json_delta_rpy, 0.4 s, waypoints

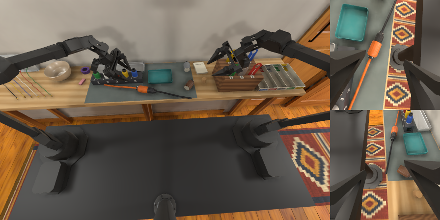R 320 -251 1053, 0 73 -68, 98 13 13, 66. L 353 150 1006, -2 -52 -85, -99 10 -4, 66. Camera -140 -4 1490, 50 -3 -86, -6 -100 0

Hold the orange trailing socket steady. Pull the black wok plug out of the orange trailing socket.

{"right": {"position": {"x": 29.2, "y": 128.1, "z": -51.4}, "rotation": {"roll": -6.0, "pitch": 3.9, "yaw": -11.7}}, "left": {"position": {"x": 15.1, "y": -11.7, "z": -34.0}, "rotation": {"roll": 0.8, "pitch": -8.6, "yaw": -6.9}}}
